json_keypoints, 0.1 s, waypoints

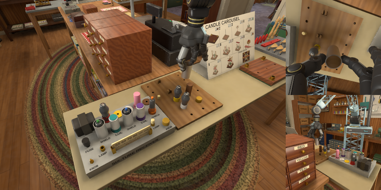R 596 -377 175, 1 -1 -100, -21 -98 1, 35, tips 0 -30 175, 30 98 175, 0 28 177, -30 105 172. Camera 398 239 560, 44 -59 -68, -82 -58 -3
{"arm": {"points": [594.8, -375.8, 295.1, 601.8, -350.2, 175.0, 590.2, -403.7, 175.4], "thumb": [0.0, -29.9, 175.1], "index": [30.3, 97.8, 175.0], "middle": [0.0, 28.2, 177.2], "ring": [-30.3, 105.3, 172.1]}}

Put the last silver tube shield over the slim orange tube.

{"arm": {"points": [601.1, -340.1, 312.2, 604.0, -319.8, 192.2, 599.6, -360.4, 192.2], "thumb": [0.0, -11.5, 169.3], "index": [30.3, 94.2, 175.9], "middle": [0.0, 0.8, 167.3], "ring": [-30.3, 108.0, 170.2]}}
